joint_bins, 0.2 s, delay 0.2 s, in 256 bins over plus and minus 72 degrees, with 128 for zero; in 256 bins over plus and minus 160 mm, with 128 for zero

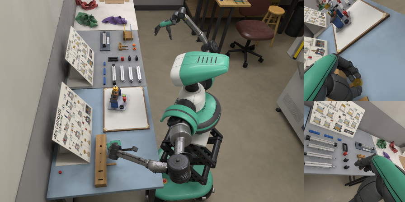R joints 126 93 -71 105 -87 97 -168, 404 -459 329, 0 1 -100, 100 0 0, 96, tips 15 -12 123, 21 106 124, 4 106 125, -13 107 122, -28 104 102. L joints 65 117 -70 122 132 -53 -68, 337 389 57, 0 0 -100, -53 85 0, 14, tips 15 -32 124, 24 -60 126, 6 -61 125, -10 -42 57, -22 -42 52. Torso joints 199. Base. Camera -44 1011 1286, 22 -65 -73, -92 -38 6

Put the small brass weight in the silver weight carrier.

128 128 128 128 128 128 128 255 128 128 128 128 128 128 128 128 128 128 128 128 128 128 128 122 119 144 133 112 130 161 0 128 128 128 128 128 128 128 128 128 128 128 128 128 128 128 128 128 128 128
